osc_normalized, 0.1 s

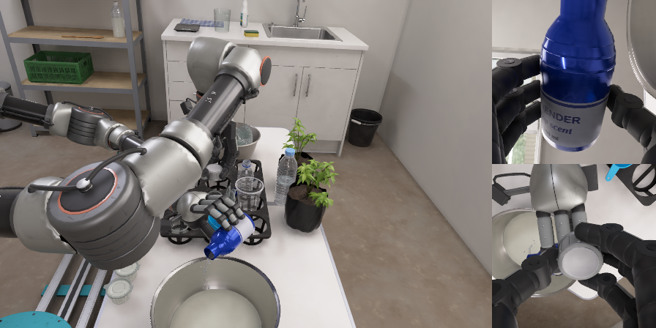R 571 -322 332, 1 1 -100, 96 28 1, 29, tips 0 -19 144, 23 10 144, 0 28 146, -23 9 144. L 582 -391 210, 35 -94 0, 2 1 -100, 48, tips 0 33 144, 23 -32 147, 0 -32 147, -23 -33 147. Base. Camera 281 -874 741, 48 70 -53, 85 -53 6

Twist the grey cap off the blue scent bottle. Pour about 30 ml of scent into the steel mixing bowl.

[0.000, 0.000, 0.000, 0.000, 0.000, 0.000, 0.77, 0.000, 0.000, 0.000, 0.000, 0.000, 0.000, 0.000, 0.000, 0.000, 0.000, 0.000, 0.000, 0.000, 0.000, 0.000, 0.000, 0.000, 0.000, 0.48, 0.000, 0.000, 0.000, 0.000, 0.000, 0.000, 0.000, 0.000, 0.000, 0.000, 0.000, 0.000, 0.000, 0.000, 0.000]
